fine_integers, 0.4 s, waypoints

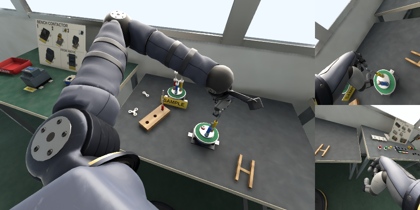R 360 -399 242, 0 26 -97, 100 0 0, 11, tips 17 28 106, 18 66 108, 6 43 74, -10 40 66, -21 39 59. L 514 162 200, 0 -1 -100, -100 1 0, 11, tips 18 -28 107, 17 -66 108, 6 -44 74, -10 -40 66, -21 -39 59. Base. Head 50 47. Camera 102 62 607, 44 52 -73, 76 -65 0
35975,-39870,24211,-20807,-20872,-2706,1107,1673,2847,10584,1761,6572,10761,626,4335,7416,-976,3973,6575,-2130,3898,5917,51440,16212,19955,22082,-22238,23,1149,1791,-2817,10650,1732,-6565,10826,622,-4367,7400,-985,-4042,6590,-2134,-3934,5925,0,0,0,8650,8178

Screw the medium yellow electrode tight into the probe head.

35990,-39959,24133,-20795,-20861,-2716,1165,1686,2864,10583,1752,6598,10754,625,4338,7429,-979,3977,6510,-2113,3892,5924,51192,16081,19946,29264,-11416,14,1204,1789,-2825,10649,1724,-6545,10817,617,-4397,7360,-992,-4063,6515,-2066,-3957,5940,0,-4,0,8591,8177
